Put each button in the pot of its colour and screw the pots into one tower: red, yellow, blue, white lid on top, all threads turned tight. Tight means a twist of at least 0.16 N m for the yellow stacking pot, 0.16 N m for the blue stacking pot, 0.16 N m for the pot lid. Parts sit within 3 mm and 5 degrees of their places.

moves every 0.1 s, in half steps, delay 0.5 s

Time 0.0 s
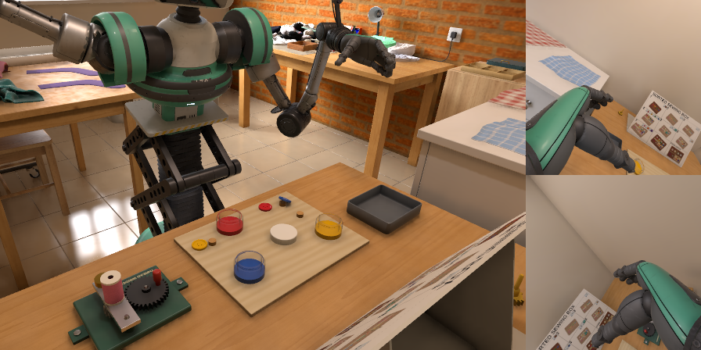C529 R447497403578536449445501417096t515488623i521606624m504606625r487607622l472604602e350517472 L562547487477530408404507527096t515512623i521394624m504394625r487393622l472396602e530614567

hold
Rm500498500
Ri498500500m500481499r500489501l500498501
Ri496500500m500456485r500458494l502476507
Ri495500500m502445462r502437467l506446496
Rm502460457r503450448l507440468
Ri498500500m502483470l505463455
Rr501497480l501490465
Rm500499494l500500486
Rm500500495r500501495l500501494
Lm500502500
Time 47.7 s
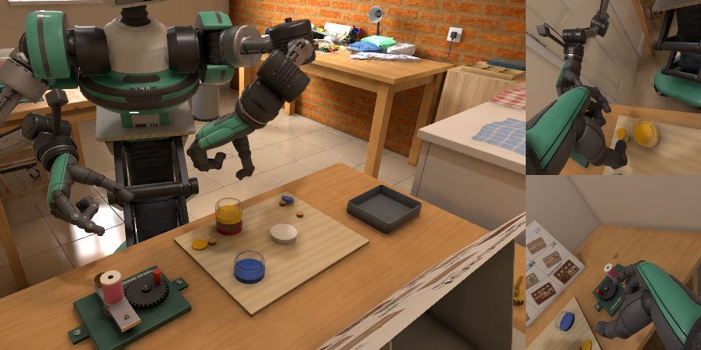C529 R439591387589542483474516405047t515505624i515589625m506544574r490540566l478539560e334599457 L483583408501600505600500490030t516486611i516425607m506456575r490460566l478461559e518537481

L494536492501412501500t500501499i500498500m500500501
L496536496501418501500i499495501r500500501l500500501e486438517
L497534497501422501500
L499530499500424500500
L500530500500426500500e442432486
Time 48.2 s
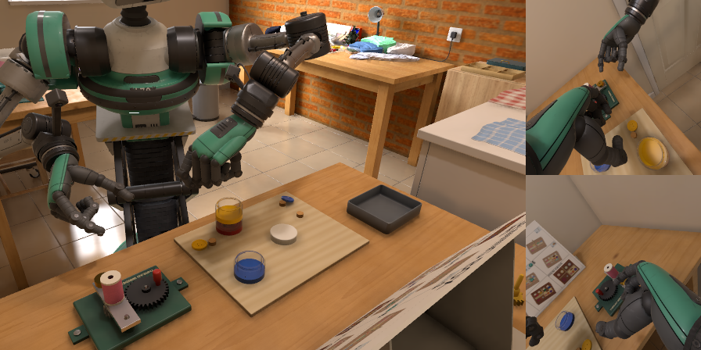C529 R439591387589542483474516405047t515505624i515589625m506544574r490540566l478539560e334599457 L480586402495600506577500563021t516479607i517429607m506456573r490460566l479461559e527534491

L500530500501426501500e456464480
L500534500501424501500e475500474
L500532500499426501500e491526469
L500530500499436501500e499540469
L499520499499452501500e502540474
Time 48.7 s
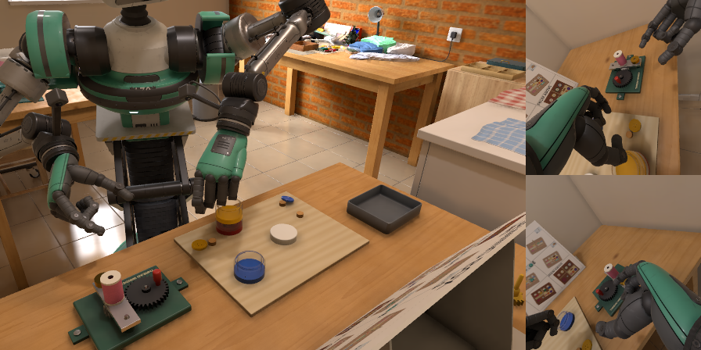C529 R439591387589542483474516405047t515505624i515589625m506544574r490540566l478539560e334599457 L478595400490599502517500599024t516480606i516426607m506456574r490460566l479461559e522518494

L499510499500474500500e502524486
hold
hold
L500500503
hold
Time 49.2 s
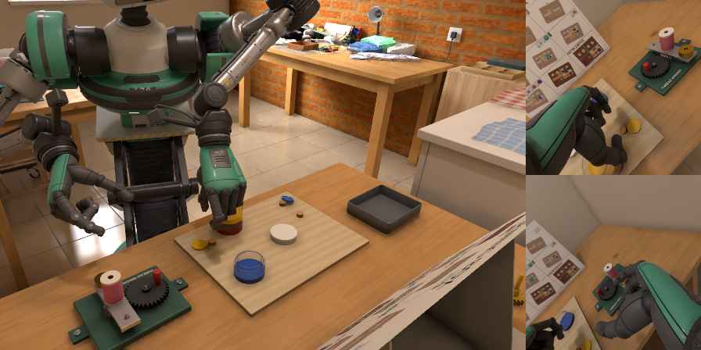C529 R439591387589543483474516405047t515505624i515589625m506544574r490540566l478539560e334599457 L478603400489599495456500590024t516480606i516426607m506456574r490460566l479461559e516518488

L500500500
L491512497500504500500e503514494
L483528492500508500500e507534487
L480540489500512500500e508546483
L481540491500512500500e510548487
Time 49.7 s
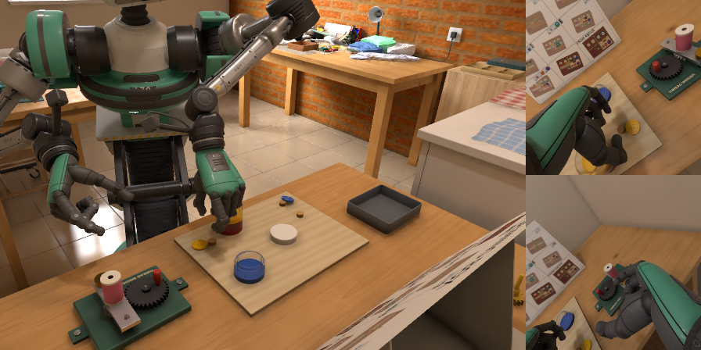C529 R439591387589543483474516405047t515505624i515589625m506544574r490540566l478539560e334599457 L478604399489599494446500584024t516480606i516426607m506456574r490460566l479461559e517521486

L487536496500508500500e507538490
L496530499
L499518499497502500500
L499516501
L499508501
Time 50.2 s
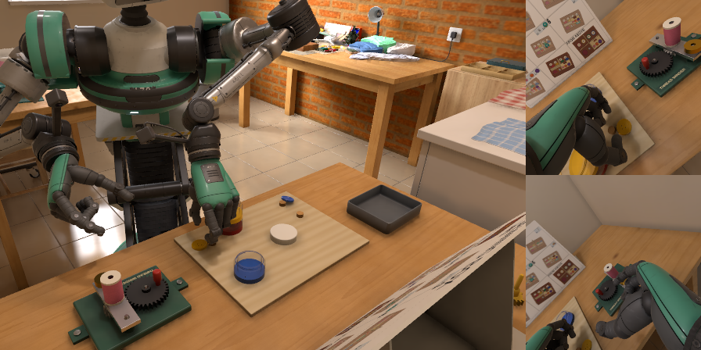C529 R439591387589543483474516405047t515505624i515589625m506544574r490540566l478539560e334599457 L475609398489599494450499587024t516480606i516426607m506456574r490460566l479461559e517527484

hold
hold
hold
hold
hold
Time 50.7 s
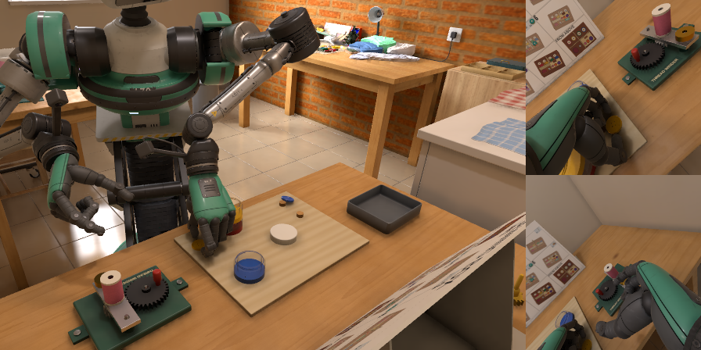C529 R439591387589542483474516405047t515505624i515589625m506544574r490540566l478539560e334600457 L474616397489599494454500589024t516480606i516426607m506456574r490460566l479461559e518533482

L500500500
hold
L500502500
hold
L500504500
Lt500500501i500501501
Lt500496501i500504501
hold
L500502503i501505500
Lt501497500i501505500
Lt501497500i501505500
L500502500i500505500
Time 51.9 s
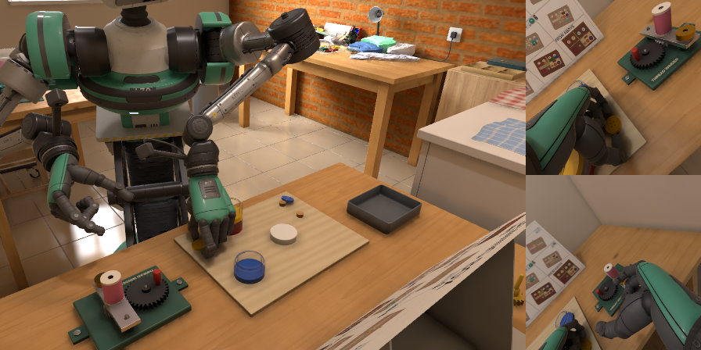C529 R439591387589542483474516405047t515505624i515589625m506544574r490540566l478539560e334600457 L474617397489599494454500589023t516480606i517427607m506456574r490460566l479461559e518534482

Li500502500
Lt500499499m500500499
Lt500497499i500503499m500500497r500500497l500500497
Lt500498499
Lt500496499i501505499m500500497r500500497
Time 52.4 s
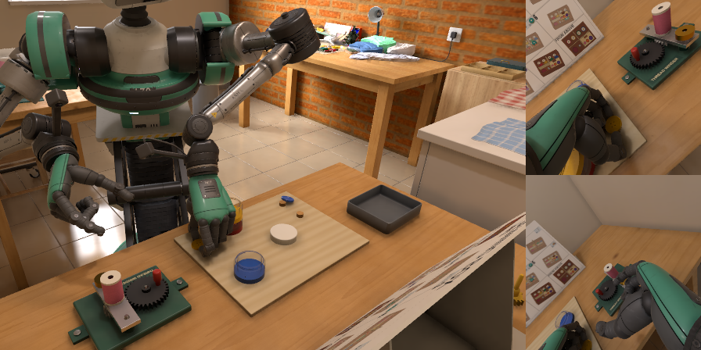C529 R439591387589542483474516405047t515505624i515589625m506544574r490540566l478539560e334600457 L474617397489599494454500589015t517475607i518434608m506456574r490460566l479461559e518533482

Lm500500497r500500497l501499498
Lm500500497r500500497l501499498
Lm500500497r500500497l500499498
hold
L500496500m501500497r500499498l500500498
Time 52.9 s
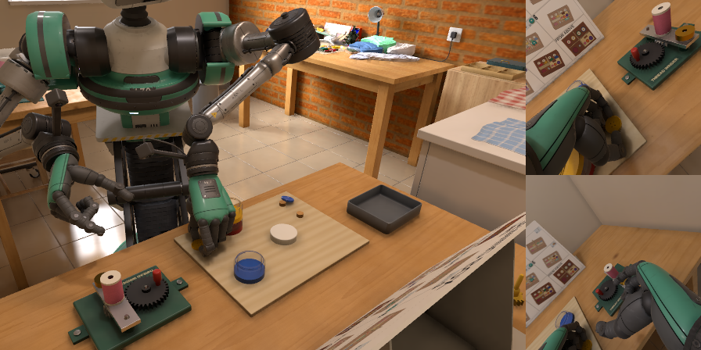C529 R439591387589542483474516405047t515505624i515589625m506544574r490540566l478539560e334600457 L474617397489599494454500589014t517475606i517434608m506456571r490460563l479461557e518533482

L500488500
L501466501500496500500
L503440503500490500500t500498498m500499499r499499499l500499499
L506422505500488500500t499499498i500504498m500499500l500499500e502462518
L509418511500488500500t499499499m500500501r500499501l500500501e505458524
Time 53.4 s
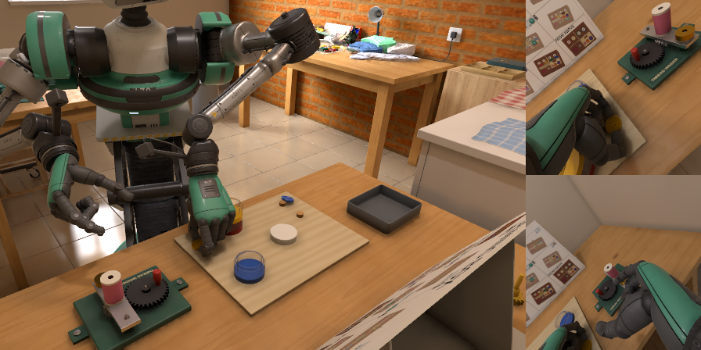C529 R439591387589542483474516405047t515505624i515589625m506544574r490540566l478539560e334600457 L474616397489599494454500589014t517474607i518434608m506456567r490460560l478459554e518533482

L518420519500488500500m500500502e511458532
L528430529501486499500r500500502l501501502
L539444540501486499500m500500502
L548460551500486500500
L551490559501488501500t500498498
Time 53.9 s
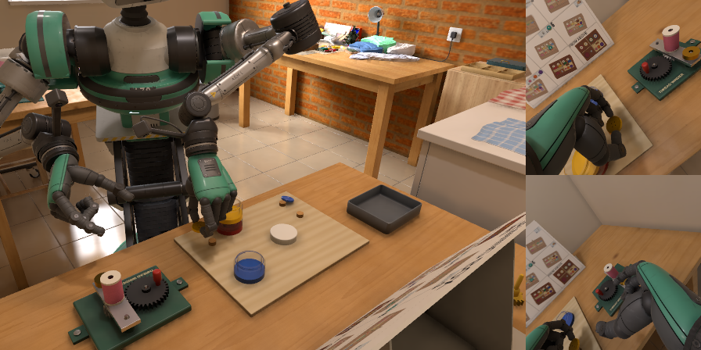C529 R439591387589542483474516405047t515505624i515589625m506544574r490540566l478539560e334599457 L475604398489599493449500586014t517474607i517434608m507455565r490459558l478459552e519529484

L551516559503488500500i501504498m500500499e538508550
L540532545501488499500r500500499l500500499e525510532
L525536526501490499500t500499499e512506514
L510526512500494500500
Lm500500501r500500501l500500501
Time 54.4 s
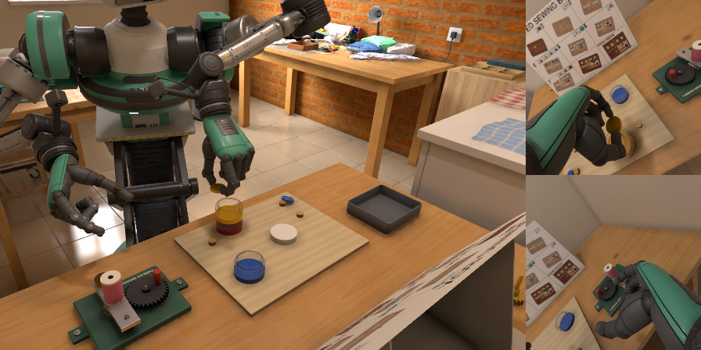C529 R439591387589542483474516405047t515505624i515589625m506544574r490540566l478539560e334599457 L484590408490599492439500579014t517474607i517434608m507456568r490459560l479460555e525522495

hold
hold
L491504492
L484512485
L481518482
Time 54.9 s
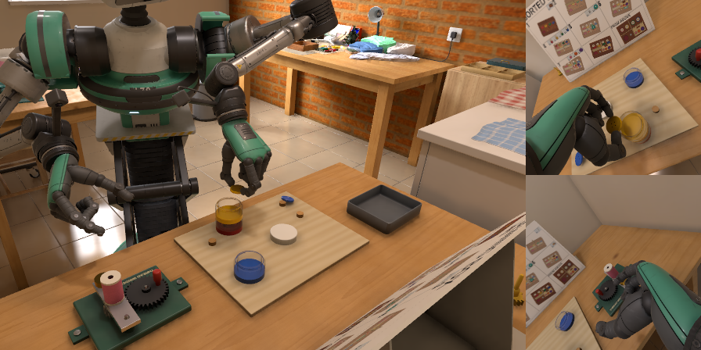C529 R439591387589542483474516405047t515505624i515589625m506544574r490540566l478539560e334599457 L491596416491599492433500574014t517475607i518434608m507456567r490459559l478460554e531523502

L485518486
L490514493500500500500
L494510497i500502499
Lt500499500i500501500
Lt500501500i500499500
L500500500t500502500
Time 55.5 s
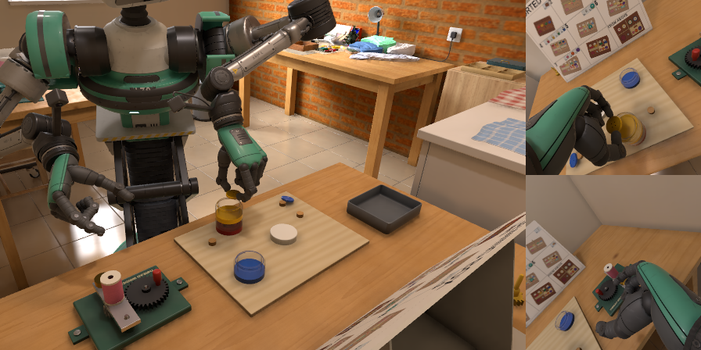C529 R439591387589543483474516405047t515505624i515589625m506544574r490540566l478539560e334599457 L489599414491599492433500574014t517475607i518435608m507456568r490459560l478460555e529524499

Lt500503500i500498500
Lt499504500i499494500m500500503r500500502l500500502
Lm500501505r500501503
Lr500502503
L500498500t500501500i500497500m499500503r500501503l500500502
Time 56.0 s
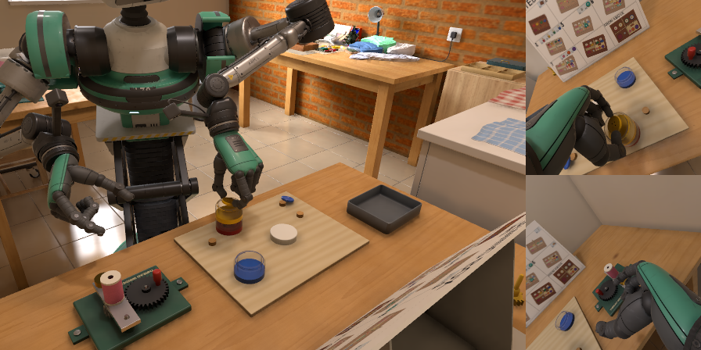C529 R439591387589542483474516405047t515505624i515589625m506544574r490540566l478539560e334599457 L487601413491599492433500574014t517475607i518434608m507456568r490459560l478460555e528525496

L500488500t500506501i499493501
L499478501t499509505i499491505m500500501
L496468504t499507504m500500501r500500501l501500501
L493464507t499504503i499497503
L495468509l501501501
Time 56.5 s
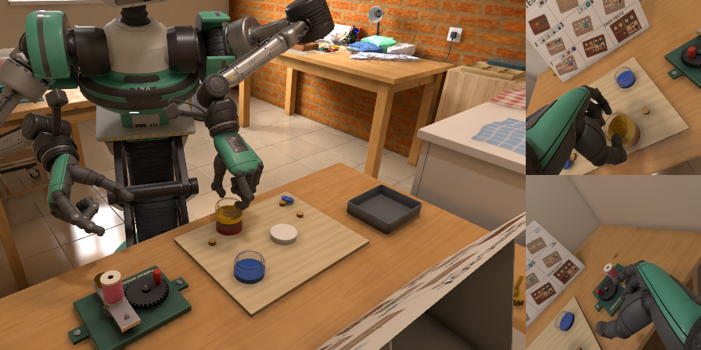C529 R439591387589542483474516405047t515505624i515589625m506544574r490540566l478539560e334599457 L487601413491599492433500574022t516479607i517428608m507457572r490460563l478460557e528525496

L495480509e496484507
L496490504e497492503
Le497496500
L500500500
hold
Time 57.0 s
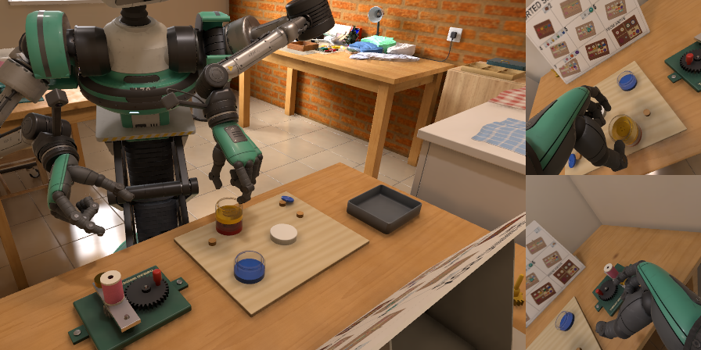C529 R439591387589542483474516405047t515505624i515589625m506544574r490540566l478539560e334599457 L486596413491599492433500574035t515488611i515419613m506456574r490460566l479460559e528523498

hold
Lt500502503i501496504m500500504
Lt501508509i503489510m499496522
Lt502516511i505482511m499473543
Lt500519508i506485507m500448544
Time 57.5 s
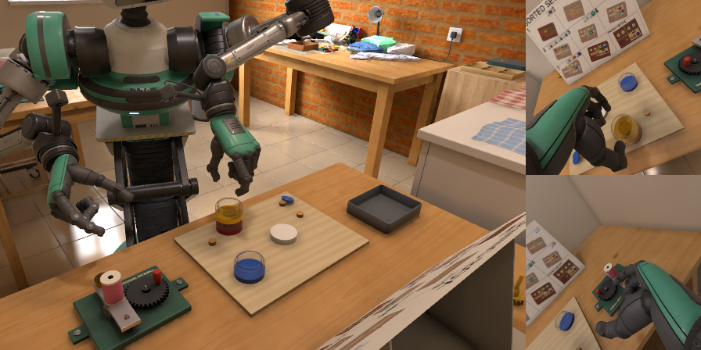C529 R439591387589543483474516405047t515505624i515589625m506544574r490540566l478539560e334600457 L486593414491599492433500574036t515489612i515419613m506456574r490460566l479461559e527521499

Lt499514503i506489502m501445526
Lt500506500m501467506
Lt499503499i502498499m501484499
hold
Lm500496500
hold
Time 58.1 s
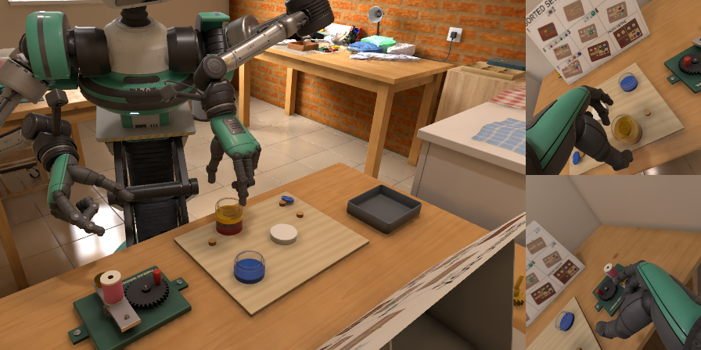C529 R439591387589543483474516405047t515505624i515589625m506544574r490540566l478539560e334600457 L486593414491599492433500574074t516505623i520399625m505431619r490460566l479461559e528521499

hold
hold
L501500499t500497501i500498499m500501500
L505500486503494497500t500489502i500503500m500507501
L510502469504488496500t500484501i500508499m500512500
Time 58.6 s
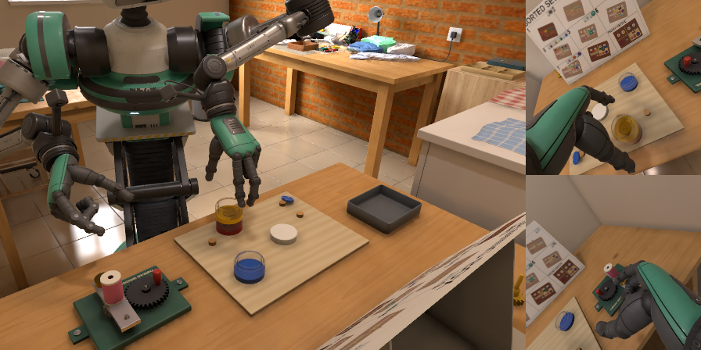C529 R439591387589543483474516405047t515505624i515589625m506544574r490540566l478539560e334600457 L486593414491599492433500574096t515513623i523399626m506394625r490460566l479461559e528521499

L518504443505484494500t500486501m500512500
L526508423505484494500t500497500i501504498m500511500
L532508407505484494500t500498500m500505500e451516438
L535510401505484494500t500497500i500501500m501500500e444520437
L534512403504484496500t500492500i500503501m501500500r500499499l500500499e439528434
L531516411504484496500t500501500i500501500r500499500l500500501
L523516434503486494500t500498500i500503500m500504500l500500499
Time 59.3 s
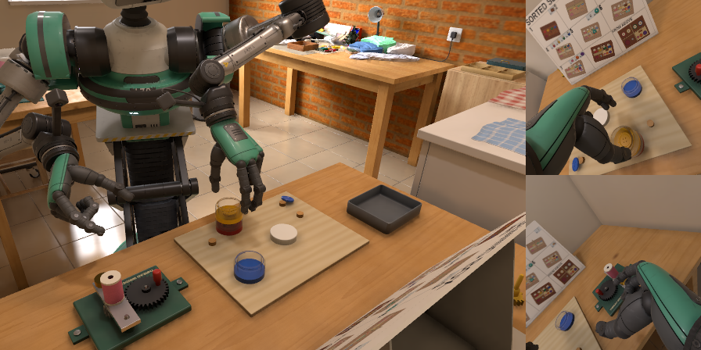C529 R439591387589543483474516405047t515505624i515589625m506544574r490540566l478539560e334600457 L489594406494600494427500568074t515497625i523408625m506406625r490460566l479461559e524522494

L516514457501490496500t500503500i500501500m499502500r500500501l500500501
L508508480500494497500i500501500
hold
hold
hold
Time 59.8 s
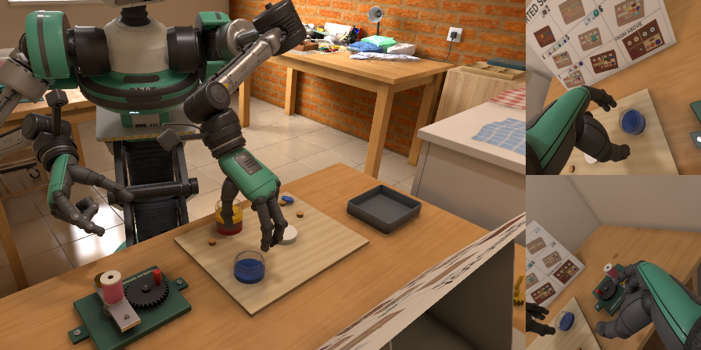C529 R439591387589543483473516405047t515505624i515589625m506544574r490540566l478539560e334599457 L497597383498600500418499557069t515494625i524410626m507410625r490459566l479461559e510529477

L496516504
L493532507
L495546509
L499546504t500499500i500502500m500502500
L500536503i500501500
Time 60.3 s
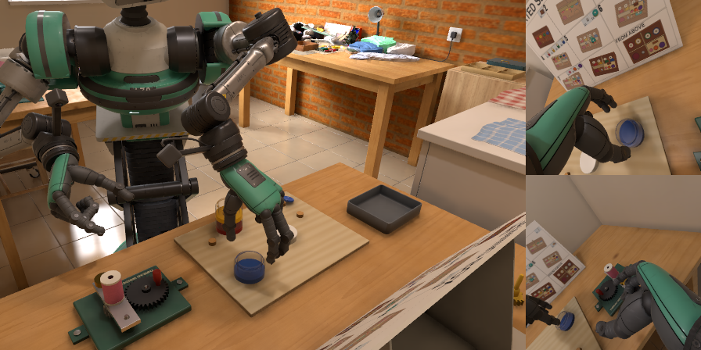C529 R439591387589542483474516405047t515505624i515589625m506544574r490540566l478539560e334599457 L499598379500600500416500554068t515495625i524411625m506412625r490460566l479461560e504533473

L500524500t501490500i500505500m500506499r500500498l500500498e496508496
L500512500t500498500i500501500m500501500r500500499l501500500e494500497
Lt500493500i500505500m500504500r500500499l500500499
L499498501t500503500i500499500m500498501r500500501l500500501
Lt500500499i500502500m500502500
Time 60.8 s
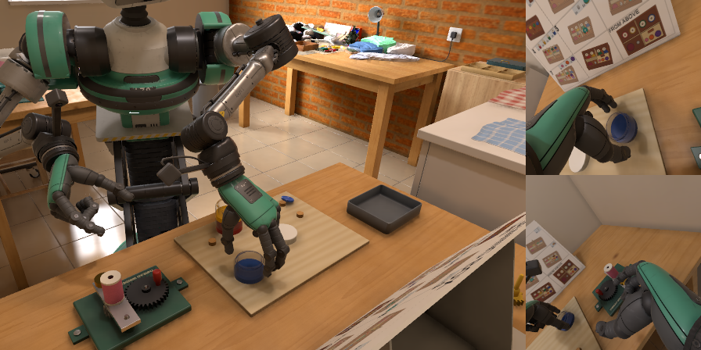C529 R439591387589543483474516405047t515505624i515589625m506544574r490540566l478539560e334599457 L498607380500600500416500554067t515495625i524412625m506412625r490460566l479461560e505536472

Lt500495500i500507500m500507500
Lt500489500i500512500m500512500
Lt500497500i500501500m500501500
Lt500490499i499503500m500503499r500500498l500500498
Lt501479496i499507498m500507497r500500497l501500497
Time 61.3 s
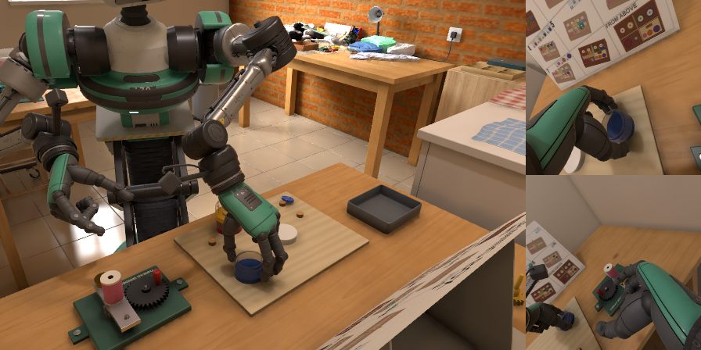C529 R439591387589543483474516405047t515505624i515589625m506544574r490540566l478539560e334599457 L498610380500600500416500554059t515490625i524416626m506416626r490460566l479461559e504537472

Lt502475495i499512498m500512497
Li499512498r500500497l501499497
Lt502475494i499515497m500515496r500500497
Lr500500497l500500498
Li498514498m500514497r500500497l500500498
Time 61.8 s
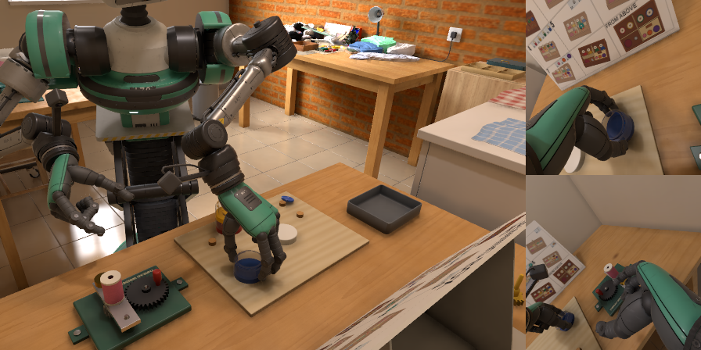C529 R439591387589542483474516405047t515505624i515589625m506544574r490540566l478539560e334599457 L498610380500600500416500554048t515484625i523421626m506421625r490460565l478461559e504537472

L500498500t502474494l500500498
L500490500r500499497l500499498
L500476503500498500500
L496456513500482500500
L491442524500464500500i499514498r499499499l500499498
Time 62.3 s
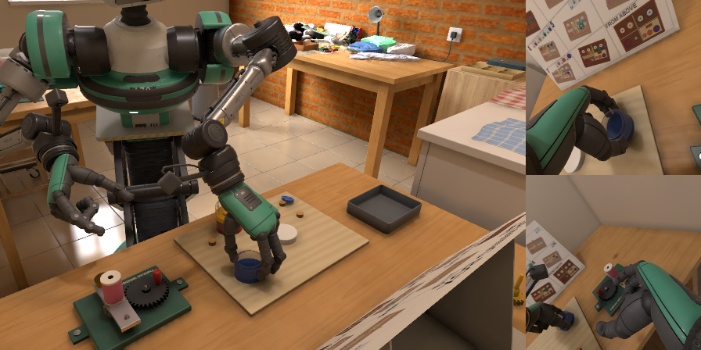C529 R439591387589542483474516405047t515505624i515589625m506544574r490540566l478539560e334599457 L498610380500600500416500554046t515484624i524422625m506423625r490460561l479460555e504537472

L483444542501444499500
L480452553501430499500e480494492
L478464562501420499500r500499499e476500488
L478472567501416499500e474500487
L477476569501414499500e473492491
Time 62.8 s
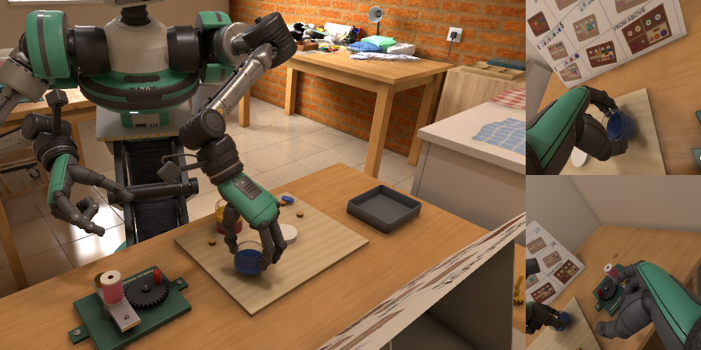C529 R439591387589543483474516405047t515505624i515589625m506544574r490540566l478539560e334599457 L497604382500600500412500547046t515484624i524422625m506423625r490459557l479459552e504535472

L475478570503414500500e481498494
L475484573503416500500e496502499
L477492571503420500500e506504500
L483500556503432500500e504500501
L487506537503448500500e503502503
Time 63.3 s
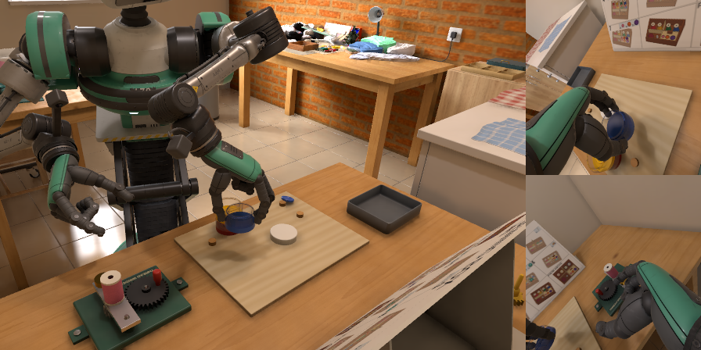C529 R439591387589543483474517405047t515505624i515589625m506544574r490540566l478539560e334600457 L492594396500600499401500484046t515484624i524422625m506423625r490458556l478458551e499532471

L493504519501470499500
L497504509
hold
L500500500501500501500
hold
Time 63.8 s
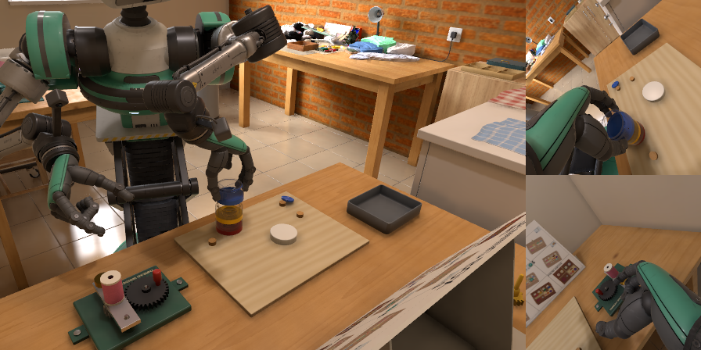C529 R439591387589543483474516405047t515505624i515589625m506544574r490540566l478539560e334599457 L487592412500600500432500427046t515484624i524422625m506423625r490458556l478458551e498531470

hold
L501504499t502469492i498516497m500515495r500499500
L503508497t502465490i498518497m500517495
L503514500i498518496m500518494
L501514501t502473493i498514497m500513496
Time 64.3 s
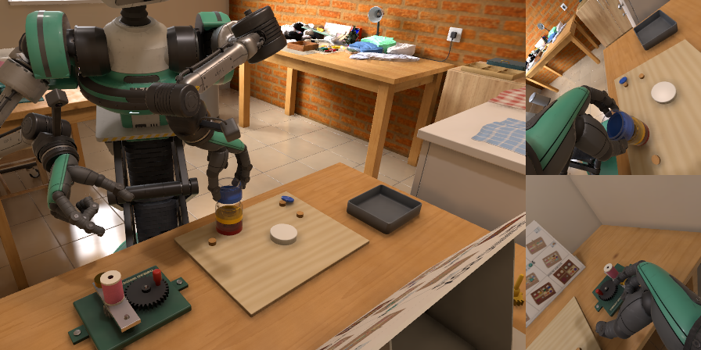C529 R439591387589543483474516405047t515505624i515589625m506544574r490540566l478539560e334599457 L486592414500600500439501421046t515484624i524422625m506423625r490458556l478458551e498532470

L500510500t501491499i499505500m500505499
Lt500501500i500499500m500499500
Lt500501500i500498500m500498500
Lt500501500i500498500m500498500
Lt500501500i500498500m500498500
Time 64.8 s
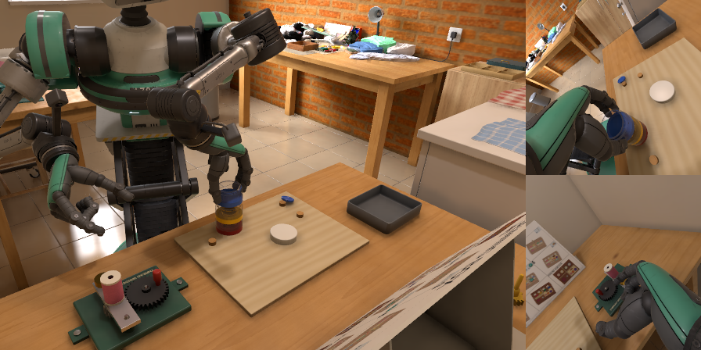C529 R439591387589543483474516405047t515505624i515589625m506544574r490540566l478539560e334599457 L486595413500600501438501421045t515484624i524423625m506423625r490457556l478458551e498533470

Lt500505500i500496500m500496500r500501501l500501501
Lt500504500r500501502
Lt500502500i499499500m500498500r500503504l500501504
Lr500502506
Lt500498500r500501508l501501507
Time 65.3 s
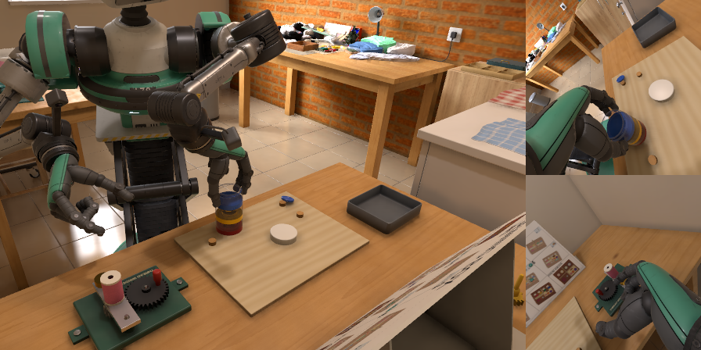C529 R439591387589542483474516405047t515505624i515589625m506544574r490540566l478539560e334599457 L486595413500600501438501421051t515486624i524420625m506420625r490457556l478458551e498534470

L500504500t500499500m500501500r500500503l501501503
L500508500r500500502
Lr500500501l500500502
Ll500500502
Lr500500501
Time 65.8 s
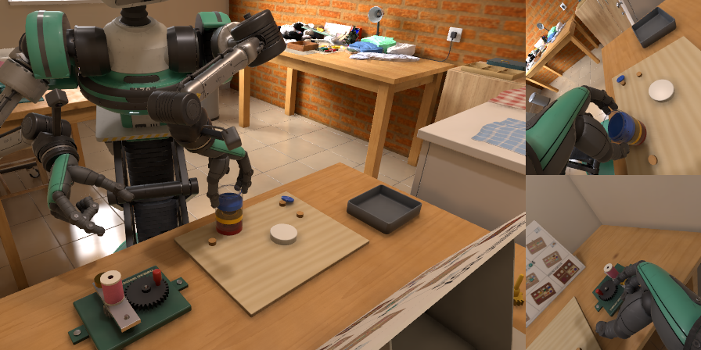C529 R439591387589542483474516405047t515505624i515589625m506544574r490540566l478539560e334599457 L486595413500600501438501421057t515490624i524417625m506417625r490460562l478460555e498534470

hold
Lt500498500i500503500m500503500
Lt500492500i500508500m500505500
Lt500490500i500505500m500505500
Lt500501500i500501500m500505500
Lt500494499i500504499m500503499
Lt501480496i499511498m500509497r500500498l500500498
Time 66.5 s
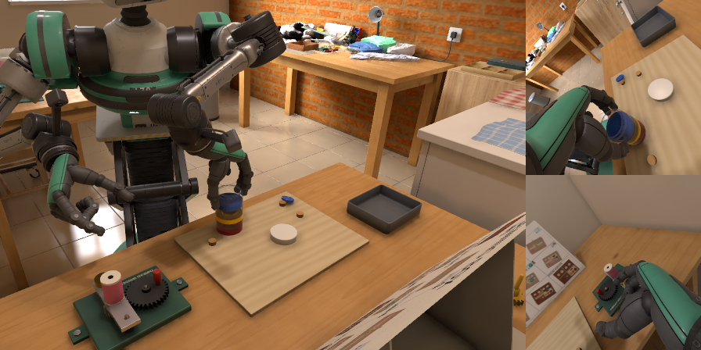C529 R439591387589542483474516405047t515505624i515589625m506544574r490540566l478539560e334599457 L486596413500600501438501421056t515489625i523418625m506418625r490460566l479461559e498534470

Lt503466491i499516497m500514496r500500497
Lt503464490i498517497m500516496r500500497l501500497
L499500501t503464489i498519496m500518495r500500497
L499506501i498520496r500500497l501499498
L499510501r500500497l501499498
L501510501499500501500r500500497l500500498
